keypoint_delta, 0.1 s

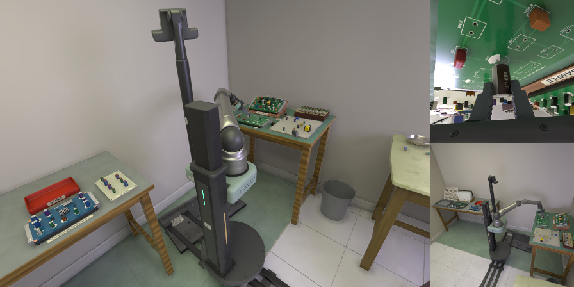R 223 550 1511, 71 69 -12, 17 0 99, 23. Base. Camera 607, -4 47 88, 100 8 0

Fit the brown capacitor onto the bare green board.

R500505500504500523496500477 B500500500
